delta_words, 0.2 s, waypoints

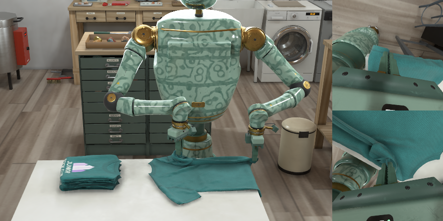R 62 956 1835, 0 100 1, -64 1 -77, 4. L 393 990 1846, 1 100 0, -1 0 -100, 3. Base. Camera 1803, 0 38 92, 100 -1 0

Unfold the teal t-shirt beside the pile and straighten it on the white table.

R right 1 down 7 near 12 cw 3 close 3 L right 0 tipaway 0 close 3 B500500500
